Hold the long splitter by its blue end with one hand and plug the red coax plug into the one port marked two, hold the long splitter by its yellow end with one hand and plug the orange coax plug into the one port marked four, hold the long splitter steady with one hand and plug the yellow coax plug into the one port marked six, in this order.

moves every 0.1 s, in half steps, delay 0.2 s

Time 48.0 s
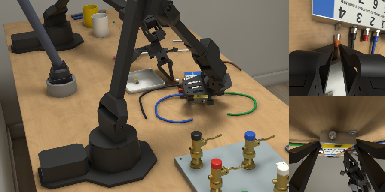C528 R538678588481569570403499475065 L517678616534588468501466406010

L512480497
L516480497498498496500
L520480497
R502496500500498496500 L520480497
R498496500500496496500 L522480499
R494498502500492496500 L522478503496496496500
R492498502 L520478503
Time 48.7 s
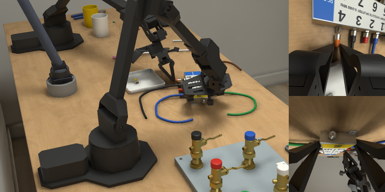C528 R538678588481569570403499475065 L519678616535589469502466406010

hold
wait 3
R482500503500486496500 L531464514494496492500
R472502502498478496500 L543452520493494488500
R458506504498468498500 L560444533491492483500
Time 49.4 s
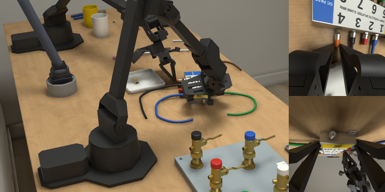C528 R538678588481569570403499475065 L519678616535588469502466406010

R446508505498460498500 L574440542491490481500
R438510505500458498500 L581438550491490479500
R434512506500456496500 L587436555491488479500
R434512506500456494500
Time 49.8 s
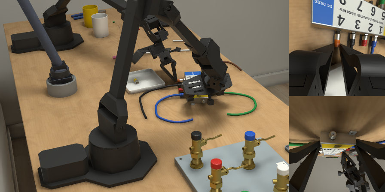C528 R538678587479570568404498473066 L520678616536587468502465406010

hold
hold
hold
hold
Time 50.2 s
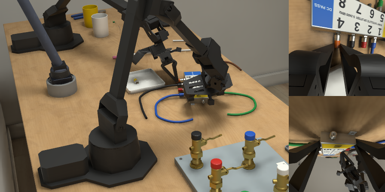C528 R537677587478570568404498471066 L521678616537587467501464407010

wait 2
R456508508502474494500 L558436535493494486500
R476502507502486494500 L539438518493500490500
R484500507502492494500 L529440512494502492500
R486500505 L528440509494502492500
R476502505500486494500 L537440514495498488500
R464506504500478496500 L551438523493494484500
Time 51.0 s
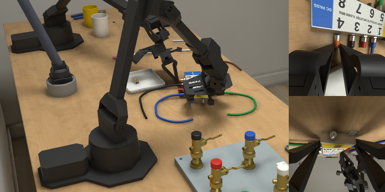C528 R537678588479570569404499472066 L521678617536587466499464407010

R452508505500468496500 L564436531493490480500
R440510505500462496500 L574432542493488480500
R434512504500456496500 L576432546493488480500
R430514506500454494500 L579430550
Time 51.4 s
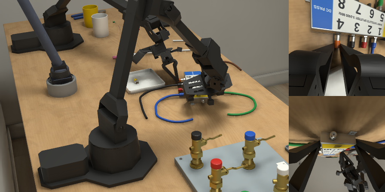C528 R537677587479569569404498472066 L522678617537587466499464407010

hold
R427514508500454494500
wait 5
R458506504500472494500 L551440527493494486500
R484500501500488496500 L524448507492498492500
R500496498500498496500 L508454494494500494500
R510494499500506498500 L497456488494502496500
R508494498500504498500 L499456490494500494500
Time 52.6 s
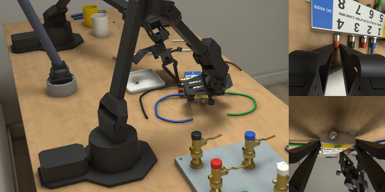C528 R538677587478569569404498471066 L522678616537586466498464407010

R502494500500500498500 L504454492
R498494500500498498500 L506454494
hold
hold
R502482504502512496500 L508452494494500494510
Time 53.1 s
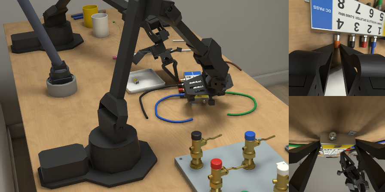C528 R538678587479570569404498472066 L521678616537586466498464407010

R506472506504526494500 L508452494494500494509
R506470506504526494500
hold
hold
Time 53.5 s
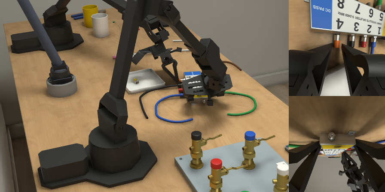C528 R538678587485570570402497481064 L521678616537586466498464407019

R506470506504504494503
hold
hold
hold
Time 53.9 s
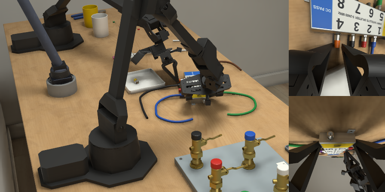C528 R538677587487570570401497484063 L521678616537586466498464407019

R506474504
hold
L508454494
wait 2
L506432498492500494540
R508472504504500492500 L506408504490500491540
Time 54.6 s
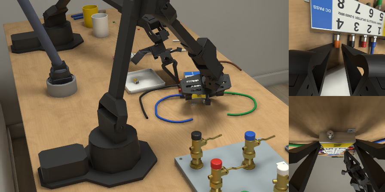C528 R538677587487570570401497484066 L521678616537586466498464407019

R508460506 L505378516488496493540
R508442508 L510354533482488499533
R501414514500500492500 L526350547461464514500
R487392523495498490500 L539370560440438533500
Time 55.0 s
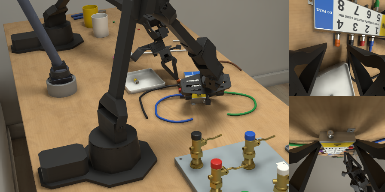C528 R538676587487570570401497485066 L521673618537586465500463407051

R453398548479494483500 L548420569429420552500
R416420572461492478500 L552462569426412564500
R385454590445488473500 L557470565428410570500
R371478599439484473500 L559462559428412574500
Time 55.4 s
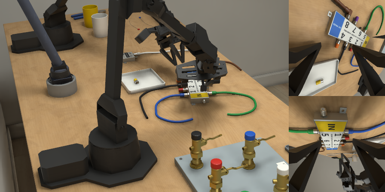C528 R532666591488579560401496485066 L526666628529583452544444430066

R364484601437482473500 L557464557430416580500
R362486601435480475500 L555472557433422585500
R359492599433482476500 L553478553440430581500
R361492597433482476500 L546484547450440571500
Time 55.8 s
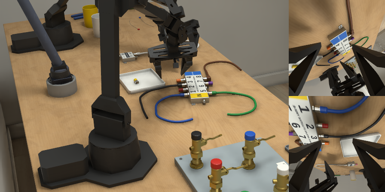C528 R511665605494596529402499480066 L534663637521574436589458481066

R371494589439484481500 L534494534463458552500
R386500576447486483500 L521504521476474533500
R419512552462490490500 L514502509
R452520531478494493500
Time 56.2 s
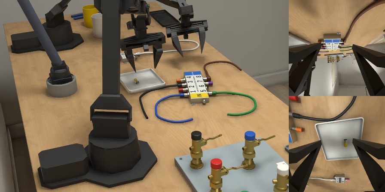C528 R491666618502600493404500473066 L539665643516565426599490513066

R479516517
hold
hold
hold
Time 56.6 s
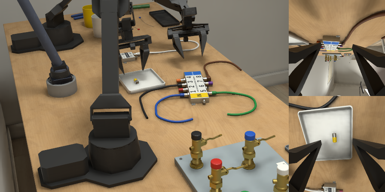C528 R485670621505598482405500470066 L539667644516564425599493515066

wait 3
R501494512504500500460
R505502516504500500460
R509514521504500500460
R511524525506500502500
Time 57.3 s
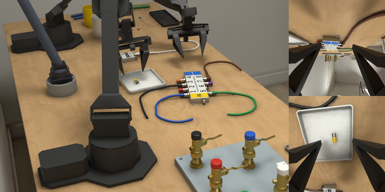C528 R485671622505598482405500470066 L539667644516564425599493515066

R509526519
R505522512504500502500
R504510508504500500460
R502504504502500500465
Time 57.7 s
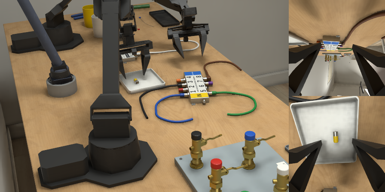C528 R486676624505598483405499470055 L539667644516564425599493515066

hold
hold
hold
hold
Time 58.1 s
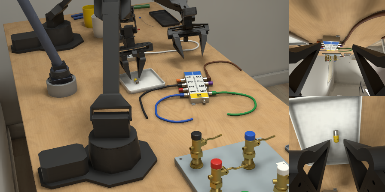C528 R486677624505598483405499470020 L539667644516564425599493515066

hold
R502500504
R500506504502500498500
R500512504
R500514504
hold
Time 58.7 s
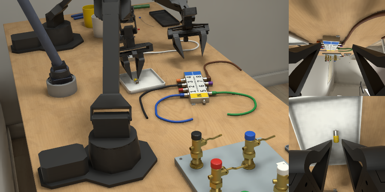C528 R486678624505598483405499470020 L539667644516564425599493515066

hold
hold
hold
hold
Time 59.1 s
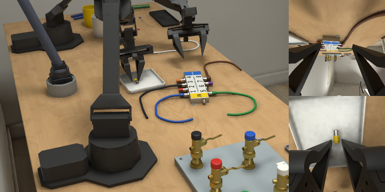C528 R487679624505598483405500470020 L539667644516564425599493515066

R498500500502500500480
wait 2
R502498500
R502480504504500498500
R501446510508500498500 L504480500
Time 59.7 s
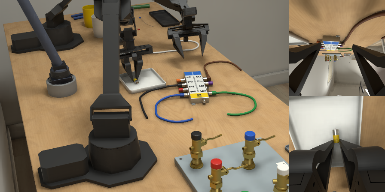C528 R486679624505598483405500470010 L539667644516564425599493515066

R509412513512504499500
R520380509514512499500
R550370503518534497500
R593388485522564497500
R632420471522590497500
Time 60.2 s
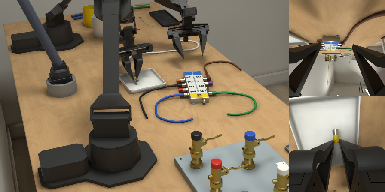C528 R487674624505598483404500472010 L539667644516564425599494515066

R656444460520604499500
R665466455516610501500 L504478498
R665484453510612503500
R665490451506614502500 L502478492
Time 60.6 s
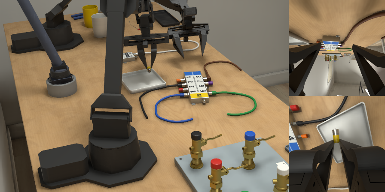C528 R505667619499599488402501518010 L539667644516564425599494515066

R665490451504612504500 L501478478498502498500
R665490453502612504500 L497478450496504498500
R665488453502612506500 L494476418
R657492454500604508500 L490480393494506500500
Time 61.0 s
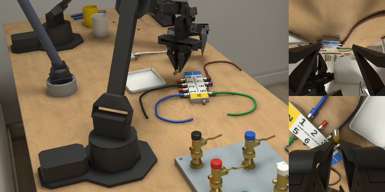C528 R530668611491599492430499572010 L539667643516564425599494516066

R638504459500590506500 L488484383494506500500
R606518470500566506500 L489494397494506500500
R567528484 L494508430
R534524494 L498508462
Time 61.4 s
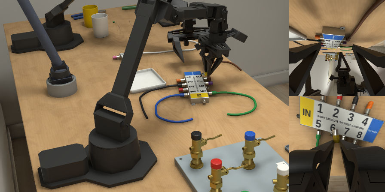C528 R553669604484599497478499598010 L538666629513563424599496514066

L503502484
R510498507 L506488492496500496500
R508492506502502498500
L506478494
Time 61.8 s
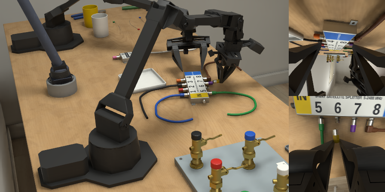C528 R558674601482598498489500599010 L536671623511563423599497512066

hold
hold
hold
R506486504 L508488496494500496500
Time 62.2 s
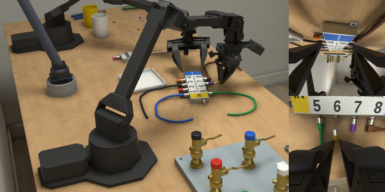C528 R558675602482598498489500599010 L537671622511563423599497512066

L512496497492498494500
L512486495492494492500
L512470495493490490500
L508464494492482492500
L506450492492476492500
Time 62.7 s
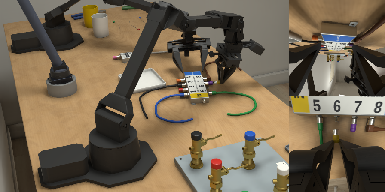C528 R558675602482598498489500599010 L537673622513561422599495513066

L507432490492474492500
L509420490491476489500
hold
hold
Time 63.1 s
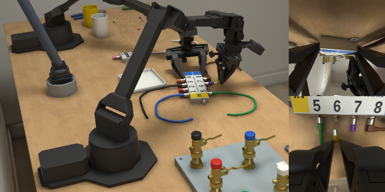C528 R558675602482598498489500599010 L537677622521562424597497524066

L509424490493496490500
hold
hold
hold
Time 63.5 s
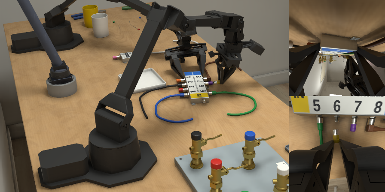C528 R558675602482598498489500599010 L537677622525561425596497529066

R510494503502508498500 L504454494496500494497
R512504503502516500500 L502480500498500496500
R510516499502524502500 L502486500
R506518498502526504500 L502486500498500498500
R498496502506520500500
R490474505508512496500
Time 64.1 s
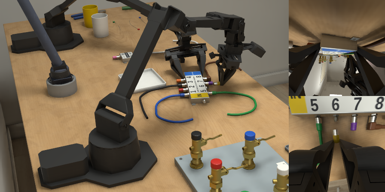C528 R559676602481598499497500600010 L537677623525561425596496528065

R491462510
hold
hold
hold
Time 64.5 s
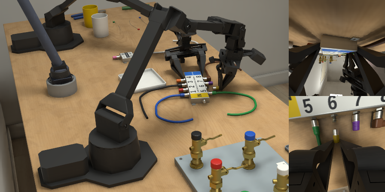C528 R557680601479598500504501600010 L537677623525561425596496528065

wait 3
R497454510
R493454510
R489456509
R489456509
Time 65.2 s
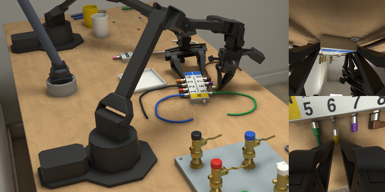C528 R557679601479598501504500600010 L537677623525561425596496528065

R489456511508498492500 L508484506500498498500
R491456514 L512482509498496498500
R493456514508498494500 L513480511498494498500
hold
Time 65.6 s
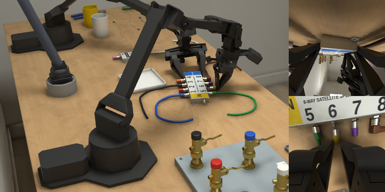C528 R555679601479598501504500600010 L537677623525561425596496528065

hold
L513480511
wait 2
R481468515504496498500 L525476521498490498500
R467476516502494504500 L538472532498482498500
R453480520500492506500 L554466547496474496500
R441482523499490510500 L567460562494470494500
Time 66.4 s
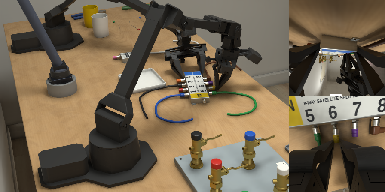C528 R554679601479598501504500600010 L537678623525561425596497529065

R434484527499488510500 L574458568494468494500
R430484528499488512500 L580456572494466494500
R434482529 L578456572494468494500
hold
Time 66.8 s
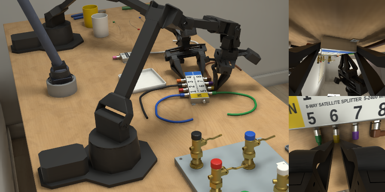C528 R553679601478598499503502600010 L538678623528561426595497532066

L578456574
hold
R440484531
hold
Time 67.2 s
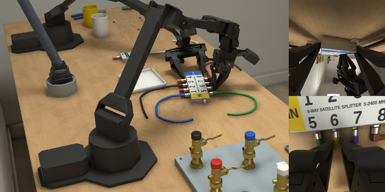C528 R552679601477597498502502600010 L538678623528561426594496533066

hold
R465480522504494504500 L548470545496482496500
R489476513504498498500 L519480519498492498500
R502474508504500496500 L502488504498500498500
R512472505504502494500 L490490493500506498500
R510472505 L492490496500504498500
R506472506504500494500 L498488500500500498500
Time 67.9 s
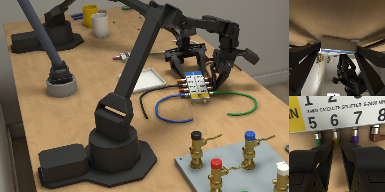C528 R552679601477597498502502600010 L538678623528560426594496533066

L502486502
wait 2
R504472506506500496510 L504482500498512498500
R504472506506500496508 L506478500498524496500
L508478498496526496500
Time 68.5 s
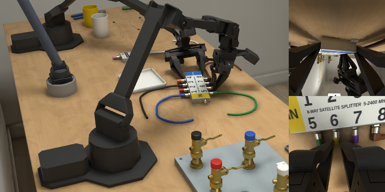C528 R552679601478597498502503600012 L538678623528561426595495532066

hold
R506472506
L508478498498502496503
hold
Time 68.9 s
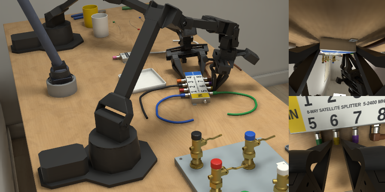C528 R552679601477597498502502600018 L538678623519560423598496521063

hold
hold
hold
R505448510506500494526 L510438499494500492500
R505424512508500492500 L512398499493500488500
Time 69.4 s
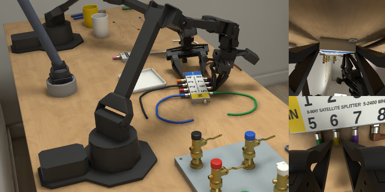C528 R552679601477597498502502600018 L538678623519561423598496520066

R503392510 L510362501
R500362506 L504330504
R485346481 L481310519
R466346456509502490500 L456314538493498488500
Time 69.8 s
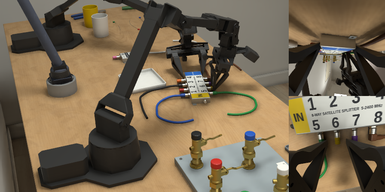C528 R551673600476597497502503600044 L537672623519561423598496520066

R451360435506500492500 L437332553
R448380429 L433352558
R457406438 L445378549
R469426452 L460400536
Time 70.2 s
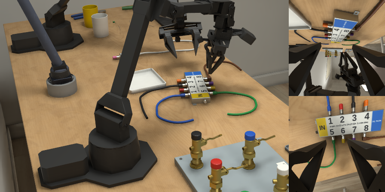C528 R545657593478597498502502600044 L529655630519560423598495520066

R482446469 L477418521
hold
hold
hold
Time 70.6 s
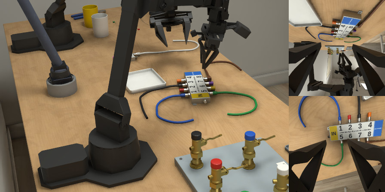C528 R541652587478598498502502600044 L524650634520560422598495521066

hold
L502440502
hold
L502440502
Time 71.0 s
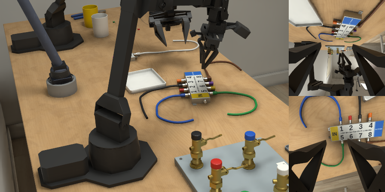C528 R541652587478597498502502600044 L524650634519560422598495521066

hold
hold
hold
hold
